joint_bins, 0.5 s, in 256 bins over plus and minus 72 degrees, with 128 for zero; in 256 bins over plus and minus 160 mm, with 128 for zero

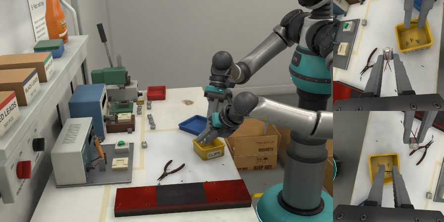R joints 49 -1 -52 93 40 -96 144, 414 146 866, 21 37 -91, 95 13 28, 15. L joints 18 55 -13 103 82 -68 116, 455 231 864, 43 -53 -73, -90 -26 -34, 20. Torso joints 190. Camera 600 1230 1411, -3 -92 -40, -100 5 -5

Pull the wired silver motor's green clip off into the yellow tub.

128 125 116 122 117 127 134 31 128 128 128 128 128 128 128 33 128
